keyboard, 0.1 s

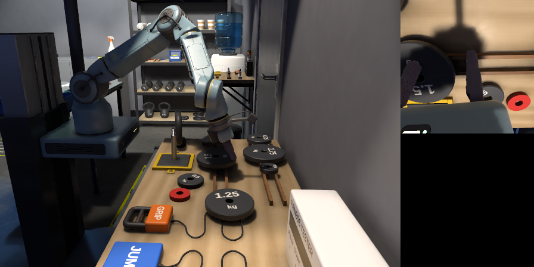R 92 351 872, 36 93 -4, 13 -9 -99, 68. Base. Camera 424, 0 31 95, 100 1 0

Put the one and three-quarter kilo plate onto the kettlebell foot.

> d12 w9 i1 e4 l1
